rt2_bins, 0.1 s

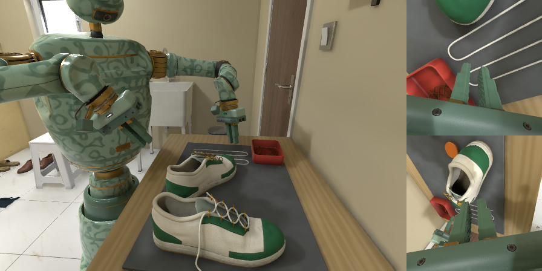R 430 -88 190, 27 53 -81, -71 -46 -54, 11. L 478 270 84, 21 -1 -98, -95 23 -20, 13. Base. Camera 871 -385 406, -59 72 -37, 77 64 0

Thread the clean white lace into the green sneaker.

0 128 128 128 128 128 128 231 117 116 124 131 133 106 224 128 128 128
